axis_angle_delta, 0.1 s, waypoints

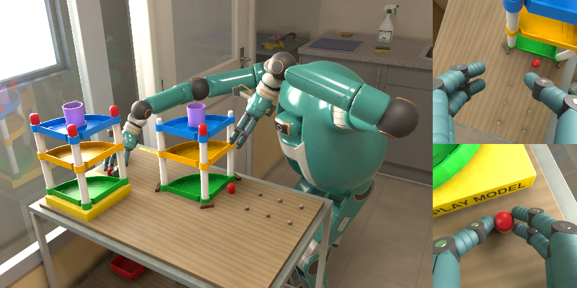R 777 -132 40, 58 22 -78, 35 -94 -1, 20, tips 0 -21 146, 12 16 147, -12 16 147. L 453 233 261, 40 -24 -89, -63 -77 -8, 46, tips 0 32 146, 12 -31 146, -12 -31 147. Base. Camera 891 1166 759, -33 -83 -45, -93 38 -2

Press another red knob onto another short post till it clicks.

right position: 0.0 0.0 0.1; rotation: -0.99 -0.10 0.03 0.5; gripper: 0.0; thumb: 0.0 3.6 -2.0; index: 0.0 -2.5 -1.3; middle: 0.0 -2.5 -1.3
left position: 0.0 0.0 0.0; rotation: -0.51 -0.86 -0.02 0.8; gripper: 4.6; thumb: 0.0 0.0 -0.1; index: 0.0 0.0 0.0; middle: 0.0 -0.1 -0.1
base: 0.0 0.0 0.0
